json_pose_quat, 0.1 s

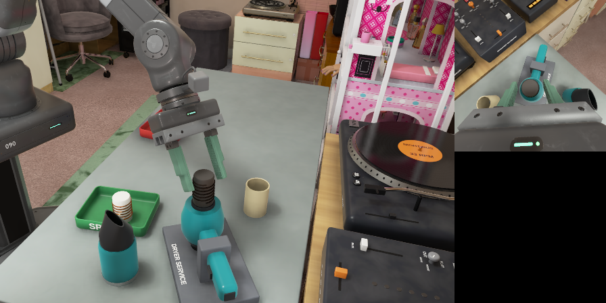R 775 -66 966, 53 -17 -83, -31 -95 0, 54. Camera 1101 -506 1356, -46 72 -52, 82 57 5
{"arm": {"position": [0.775, -0.066, 0.966], "rotation": [0.046, 0.944, -0.151, 0.290], "gripper": 0.054}}

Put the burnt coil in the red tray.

{"arm": {"position": [0.775, -0.065, 0.966], "rotation": [0.046, 0.944, -0.153, 0.290], "gripper": 0.027}}
